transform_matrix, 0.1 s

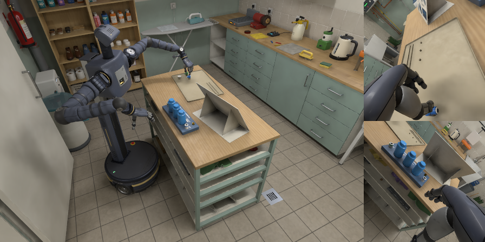R 432 -363 1093, 1 0 -100, 56 83 0, 96, tips 15 -12 123, 21 106 124, 4 106 125, -13 107 122, -28 104 102. L 438 593 932, 0 0 -100, -84 54 0, 17, tips 15 -25 124, 15 -69 126, 6 -44 75, -10 -40 66, -22 -39 60. Base. Camera 994 -1260 1930, -26 73 -63, 96 29 -5
right matrix: -0.826 0.564 0.005 0.432 0.564 0.826 0.001 -0.363 -0.004 0.004 -1.000 1.093; gripper: 0.096; thumb: 0.015 -0.012 0.123; index: 0.021 0.106 0.124; middle: 0.004 0.106 0.125; ring: -0.013 0.107 0.122; little: -0.028 0.104 0.102
left matrix: -0.539 -0.842 0.002 0.438 -0.842 0.539 -0.003 0.593 0.001 -0.003 -1.000 0.932; gripper: 0.017; thumb: 0.015 -0.025 0.124; index: 0.015 -0.069 0.126; middle: 0.006 -0.044 0.075; ring: -0.010 -0.040 0.066; little: -0.022 -0.039 0.060
base: 0.000 0.000 0.000

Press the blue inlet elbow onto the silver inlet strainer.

right matrix: -0.826 0.564 0.005 0.432 0.564 0.826 0.001 -0.363 -0.003 0.003 -1.000 1.093
left matrix: -0.509 -0.861 0.000 0.440 -0.861 0.509 0.006 0.626 -0.005 0.003 -1.000 0.930; gripper: 0.016; middle: 0.006 -0.043 0.074; little: -0.021 -0.039 0.060
